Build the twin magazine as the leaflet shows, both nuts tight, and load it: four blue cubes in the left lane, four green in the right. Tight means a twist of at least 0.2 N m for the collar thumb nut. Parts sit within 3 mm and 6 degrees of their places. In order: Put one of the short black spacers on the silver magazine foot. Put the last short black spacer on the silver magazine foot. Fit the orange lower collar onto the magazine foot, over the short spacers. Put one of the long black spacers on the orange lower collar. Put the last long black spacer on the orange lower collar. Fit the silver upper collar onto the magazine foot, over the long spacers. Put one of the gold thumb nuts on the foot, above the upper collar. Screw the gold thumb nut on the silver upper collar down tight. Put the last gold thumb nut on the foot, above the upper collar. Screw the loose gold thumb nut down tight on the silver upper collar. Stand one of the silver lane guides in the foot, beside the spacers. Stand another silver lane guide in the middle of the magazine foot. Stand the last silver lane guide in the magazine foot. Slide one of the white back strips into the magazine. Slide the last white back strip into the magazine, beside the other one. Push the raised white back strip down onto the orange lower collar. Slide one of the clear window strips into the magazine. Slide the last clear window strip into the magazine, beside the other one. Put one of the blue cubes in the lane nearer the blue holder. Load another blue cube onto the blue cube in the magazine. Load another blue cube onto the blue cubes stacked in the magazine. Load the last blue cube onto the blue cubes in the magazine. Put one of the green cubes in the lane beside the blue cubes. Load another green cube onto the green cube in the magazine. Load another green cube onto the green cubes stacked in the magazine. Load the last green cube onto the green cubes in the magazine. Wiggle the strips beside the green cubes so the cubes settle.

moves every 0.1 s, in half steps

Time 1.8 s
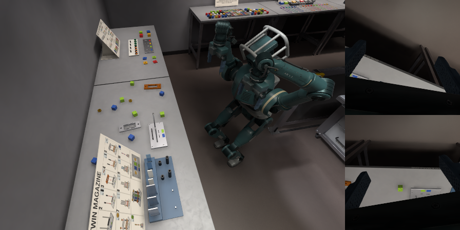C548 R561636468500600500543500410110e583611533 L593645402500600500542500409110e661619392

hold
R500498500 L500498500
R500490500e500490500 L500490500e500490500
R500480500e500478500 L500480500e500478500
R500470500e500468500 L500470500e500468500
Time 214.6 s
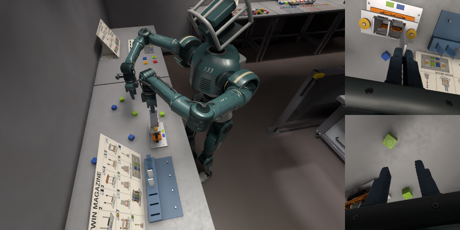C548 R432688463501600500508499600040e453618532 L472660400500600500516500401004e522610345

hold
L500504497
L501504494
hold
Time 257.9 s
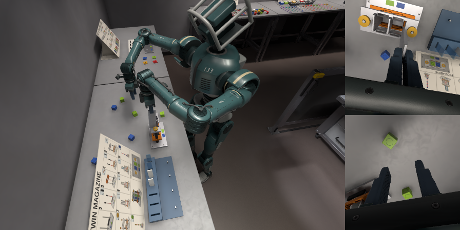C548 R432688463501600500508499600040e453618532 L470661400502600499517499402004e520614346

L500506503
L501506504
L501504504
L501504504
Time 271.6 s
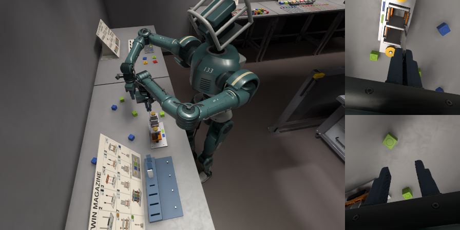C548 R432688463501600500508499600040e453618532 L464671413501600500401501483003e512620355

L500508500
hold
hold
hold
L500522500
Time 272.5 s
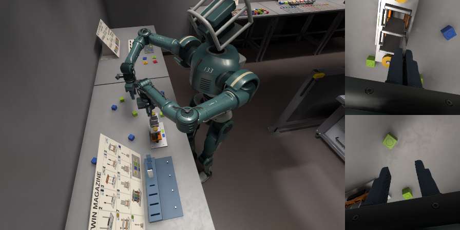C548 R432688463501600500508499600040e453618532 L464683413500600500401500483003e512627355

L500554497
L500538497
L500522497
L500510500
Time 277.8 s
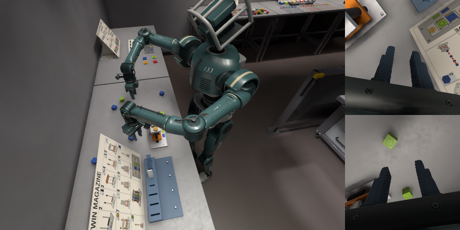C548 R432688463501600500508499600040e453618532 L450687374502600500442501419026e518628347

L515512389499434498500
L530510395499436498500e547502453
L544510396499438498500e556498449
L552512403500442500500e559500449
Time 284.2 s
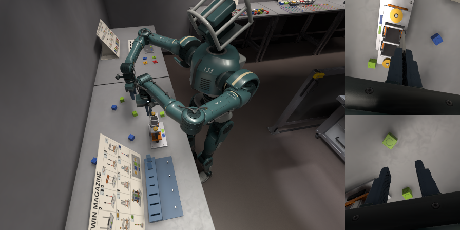C548 R432688463501600500508499600040e453618532 L466670404499600498401499483003e516620349

L498510501
L500510500
L500506500
hold
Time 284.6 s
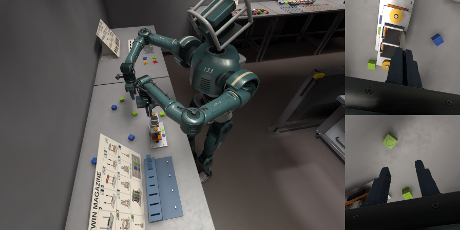C548 R432688463501600500508499600040e453618532 L466672404499600498401499483003e516621349

hold
L501520502499500498500
L501540502
L500558500
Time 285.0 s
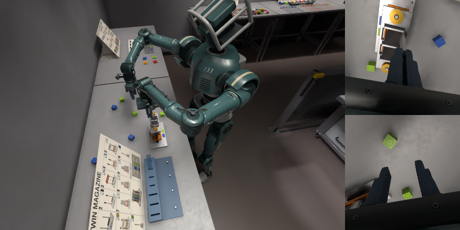C548 R432688463501600500508499600040e453618532 L466676404500600497401499483003e516623349

L500562500
L500558500
L500548500e498520504
L500528500e500508500
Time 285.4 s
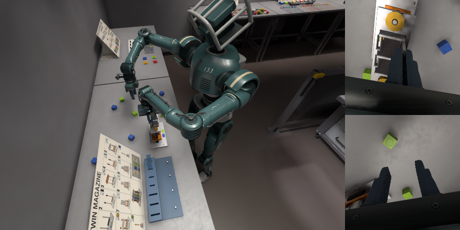C548 R432688463501600500508499600040e453618532 L466688404500600497402500483003e516629350

hold
hold
hold
hold
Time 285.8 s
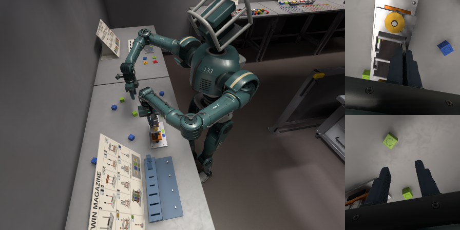C548 R432688463501600500508500600040e453619532 L466689404500600497401499483003e516630350

L500506500502502499500
L500510500
L500512500
L500510500
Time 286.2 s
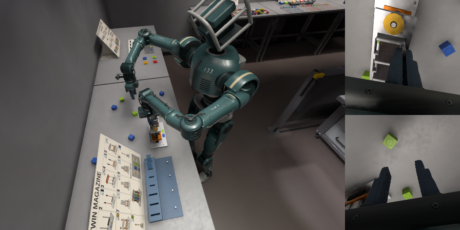C548 R432688463501600500508499600040e453619532 L466691404501600498401500484003e516631350

L500506500
hold
hold
hold
L500500500500500500515
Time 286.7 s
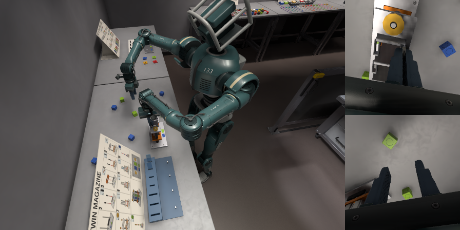C548 R432688463501600500508499600040e453619532 L466691404500600498401500484003e516631350

hold
hold
hold
hold
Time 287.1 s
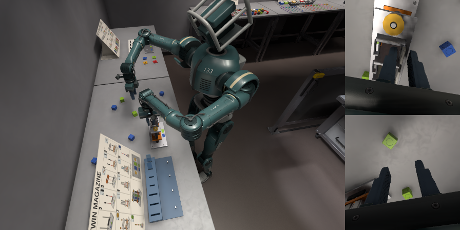C548 R432688463501600500508499600040e453619532 L466692404501600498401500484018e516631350

hold
L500490500
L500474500
L497458513
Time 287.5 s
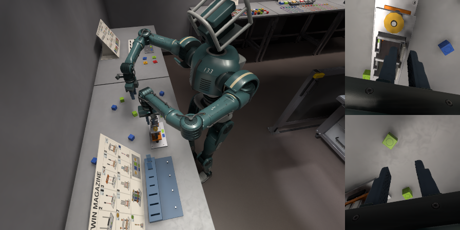C548 R432688463501600500508499600040e453619532 L466688404500600498401500484018e516630349

L494450534502498499500
L491462546
L493492539
L495510525501500502500
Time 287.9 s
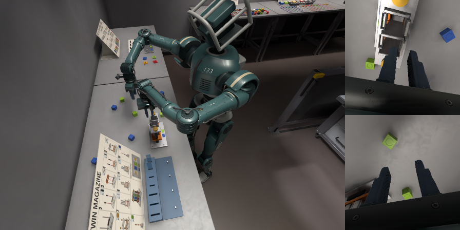C548 R432688463501600500508499600040e453619532 L464683412501600499401501483018e512627355

L498508510
hold
hold
L500510500
L500520500502500499500
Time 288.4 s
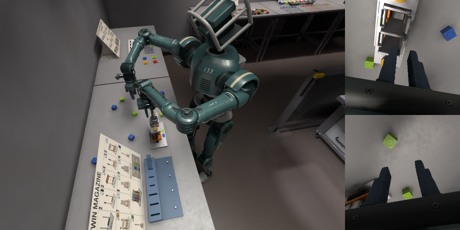C548 R432688463501600500508499600040e453619532 L464684413500600499401500483018e512628355

L502524499
L500524500
L500526500
L500522500e498506504
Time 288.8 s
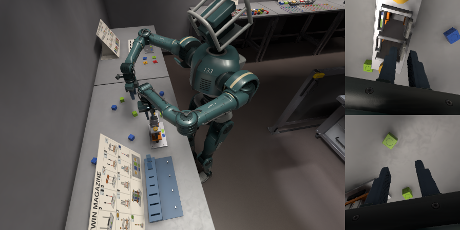C548 R432688463501600500508499600040e453619532 L464689413501600500401501483018e512631356

L500512500e498500504
L500504500e500498500
hold
hold
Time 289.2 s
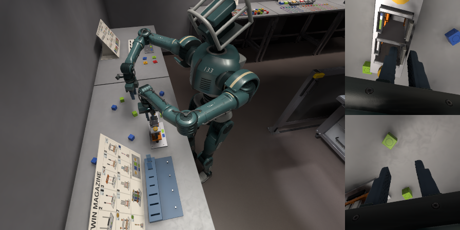C548 R432689463501600501508499600040e453618532 L464691413501600500401501483018e512631356

hold
hold
L500500500500500500482
hold
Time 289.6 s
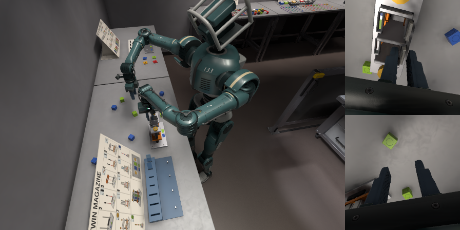C548 R432688463501600500508499600040e453618532 L464691413501600500401501483010e512631356

hold
hold
hold
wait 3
L500498500499500498500
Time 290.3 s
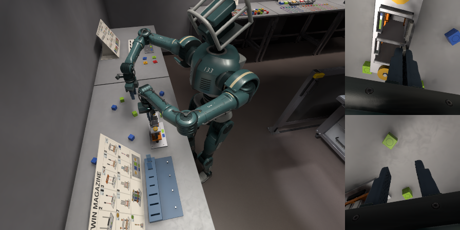C548 R432688463501600500508499600040e453618532 L464691413501600500401501483003e512631356

L500496500
L500494500497500500500
L500494500494500499500
L501498502494500499500
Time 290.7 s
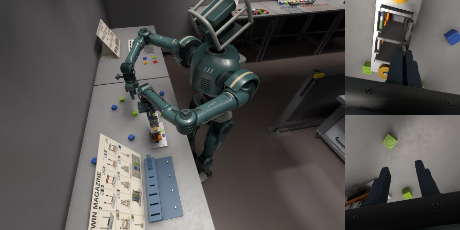C548 R432688463501600500508499600040e453618532 L464690413501600497401501483003e511630357

L498500501494500499500
L500500500
L500500500
hold
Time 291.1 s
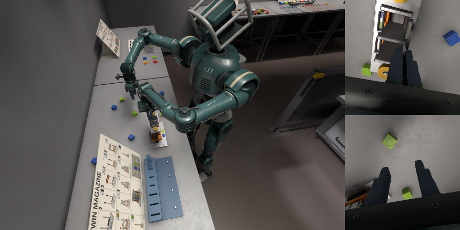C548 R432688463501600500508499600040e453618532 L464690413502600495401501483003e511630358

hold
L500502500
L500506500
L500510500
L500510500
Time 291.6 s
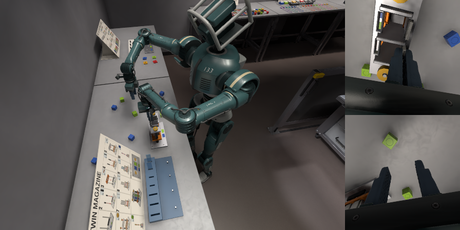C548 R432688463501600500508499600040e453618532 L464691413502600495401501483003e511630358

L500508500
hold
hold
hold
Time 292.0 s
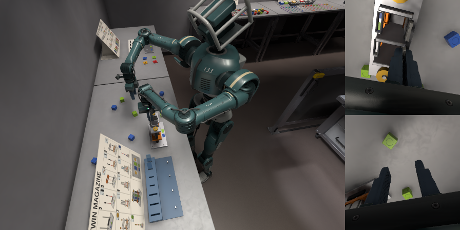C548 R432688463501600500508499600040e453618532 L464692413502600495401501483003e511631358

L501500502500500500523
hold
hold
hold
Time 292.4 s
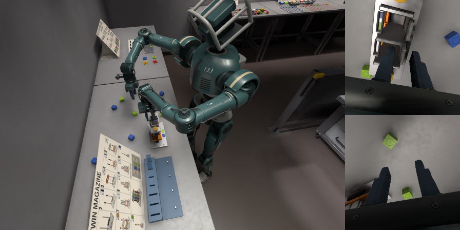C548 R432688463501600500508499600040e453618532 L464692413502600495401501483026e511631358

hold
hold
L499488498
L499470498
L489460483500488500500
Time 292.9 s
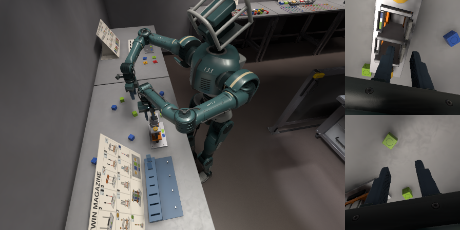C548 R432688463501600500508499600040e453618532 L464689413502600495401501483026e511629358

L467464454500468500500
L449478425502452499500
L442496408502440499500
L449508397501432502500e510498481
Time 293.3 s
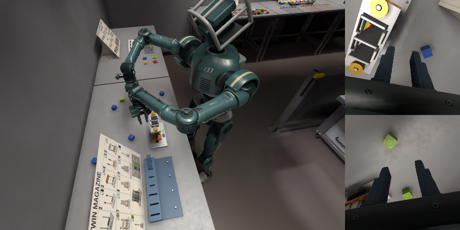C548 R432688463501600500508499600040e453618532 L455684399504600497412502452026e512628355

L462512394501428502500
L481510392501426502500
L501512391500426503500
L522512391500426503500
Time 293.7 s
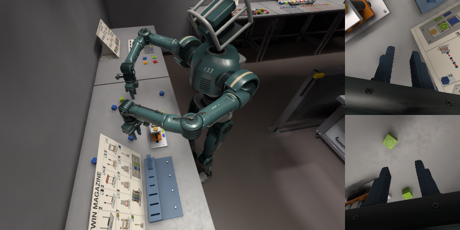C548 R432688463501600500508499600040e453618532 L450686376504600500451501413026e517629348

L541512396500428503500e560504435
L555512403500432503500e567502434
L563512409501436502500e577504436
L557516427500450500500e564506452
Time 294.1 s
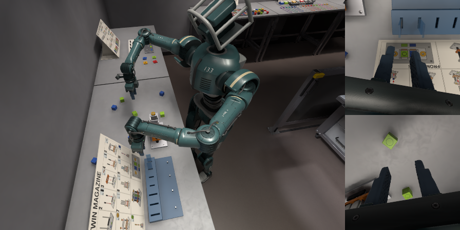C548 R432688463501600500508499600040e453618532 L460689355502600502500502400026e532630334

L540518451500466500500
L521518475500482500500
L508508491500492500500
hold
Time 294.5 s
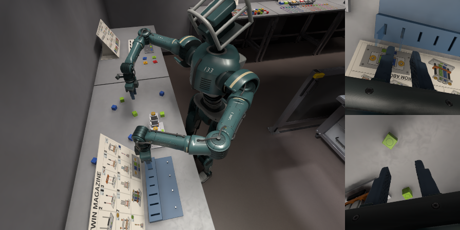C548 R432688463501600500508499600040e453618532 L466692348501600502517502402026e539631329

L500500500
hold
L500506500
L500518500499500498500
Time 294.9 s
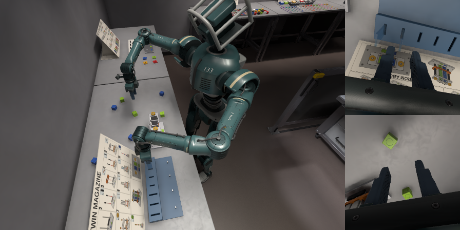C548 R432688463501600500508499600040e453618532 L466693347501600502517501402026e539631329

L500530500
L499538498
L499540498
L500534500498502501500
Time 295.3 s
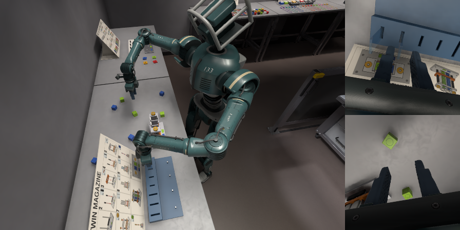C548 R432688463501600500508499600040e453618532 L466701347502600501517501402026e538635330

L501524502
hold
hold
hold
L500500500500500500474
